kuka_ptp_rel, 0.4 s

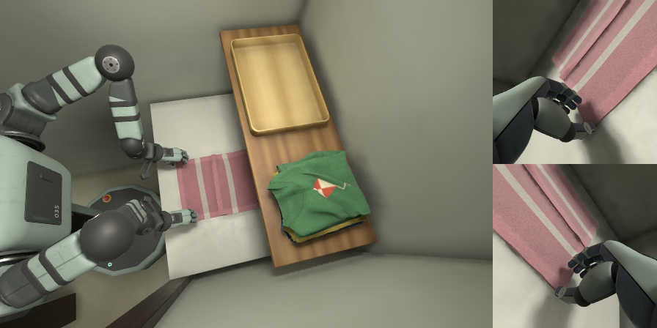R joints 120 -10 29 127 41 42 32, 427 -86 34, 7 0 -100, 100 3 7, 34, tips 12 16 104, 18 62 105, 3 62 105, -11 63 102. L joints 109 19 42 129 55 50 13, 426 133 33, 6 1 -100, -100 1 -6, 33, tips 12 -16 104, 18 -62 105, 3 -62 105, -11 -63 102. Torso joints 688. Base. Camera 539 -209 965, 16 29 -94, 97 -22 10

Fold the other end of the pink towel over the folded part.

R: PTP_REL {A1 -1.64, A2 -0.51, A3 -0.68, A4 -0.72, A5 0.28, A6 0.92, A7 0.65}
R: GRIP(33.8)
L: PTP_REL {A1 -1.34, A2 0.45, A3 -0.68, A4 -0.58, A5 -2.28, A6 1.66, A7 -2.34}
L: GRIP(33.6)
